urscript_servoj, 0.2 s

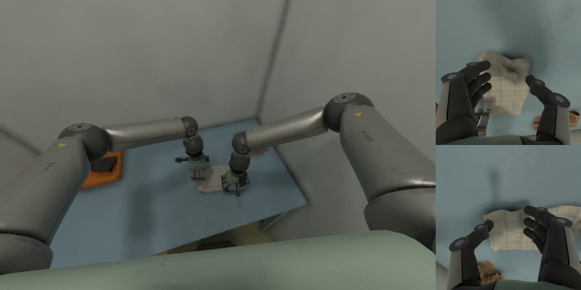R joints 82 24 -121 103 -57 -15 79, 429 -118 860, 0 0 -100, 4 100 0, 54, tips 0 -36 145, 23 35 147, 0 35 146, -23 35 147. L joints 73 15 -101 80 -69 -14 -33, 516 43 874, 2 -3 -100, 99 -11 3, 62, tips 0 41 145, 23 -39 146, 0 -39 146, -23 -39 147. Torso joints 870. Base. Head -6 53. Camera 130 -8 1589, 60 -6 -80, -10 -100 0
servoj([1.4308, 0.4253, -2.1136, 1.7919, -1.0006, -0.2569, 1.3733]) # right
rq_move(146) # right
set_thumb([0.000, -0.036, 0.145]) # right
set_index([0.023, 0.035, 0.147]) # right
set_middle([0.000, 0.035, 0.146]) # right
set_ring([-0.023, 0.035, 0.147]) # right
servoj([1.2745, 0.2620, -1.7699, 1.3929, -1.2088, -0.2463, -0.5736]) # left
rq_move(130) # left
set_thumb([0.000, 0.041, 0.145]) # left
set_index([0.023, -0.039, 0.146]) # left
set_middle([0.000, -0.039, 0.146]) # left
set_ring([-0.023, -0.039, 0.147]) # left
set_torso([0.870])
set_base([0.000, 0.000, 0.0000])
set_head([-0.0987, 0.9188])

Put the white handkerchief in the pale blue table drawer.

servoj([1.4304, 0.4229, -2.1131, 1.7941, -1.0006, -0.2635, 1.3774]) # right
rq_move(130) # right
set_thumb([0.000, -0.040, 0.145]) # right
set_index([0.023, 0.039, 0.147]) # right
set_middle([0.000, 0.039, 0.146]) # right
set_ring([-0.023, 0.039, 0.146]) # right
servoj([1.2890, 0.2639, -1.7896, 1.3886, -1.1648, -0.2344, -0.7153]) # left
rq_move(128) # left
set_ring([-0.023, -0.040, 0.147]) # left
set_base([0.000, 0.000, -0.0001])
